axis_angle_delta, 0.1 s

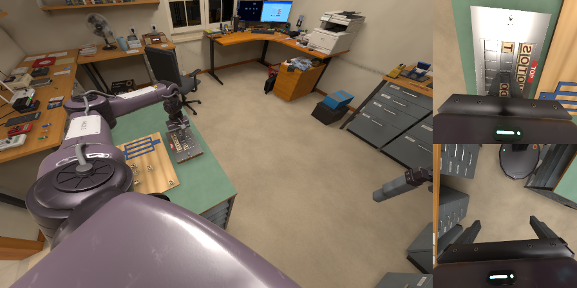R 387 -217 380, 0 0 -100, 0 100 0, 110. L 460 527 59, 1 0 -100, -89 46 -1, 18. Base. Head 35 50. Camera 118 46 661, 52 37 -77, 57 -82 0

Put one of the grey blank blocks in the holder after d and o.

right position: 0.0 0.0 0.0; rotation: 0.76 -0.64 -0.10 0.1
left position: 0.0 0.0 -0.5; rotation: 0.36 -0.76 0.54 0.1; gripper: 1.0
base: 0.0 0.0 0.0
head: -0.1 0.0
